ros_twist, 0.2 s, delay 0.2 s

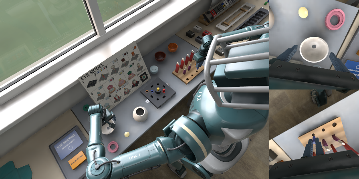R 333 -310 83, 0 1 -100, 23 97 1, 11. L 416 409 58, -1 1 -100, -3 100 1, 110. Base. Camera 15 417 970, 45 -27 -85, -63 -77 -9

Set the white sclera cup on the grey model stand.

right_twist: {linear: {x: 0.066, y: 0.249, z: 0.091}, angular: {x: 0.01, y: 0.00, z: 0.53}}
right_gripper: {position: 0.000}
left_twist: {linear: {x: 0.001, y: 0.000, z: -0.002}, angular: {x: 0.00, y: 0.00, z: 0.00}}
left_gripper: {position: 0.086}
cmd_vel: {linear: {x: 0.000, y: 0.000}, angular: {z: 0.00}}
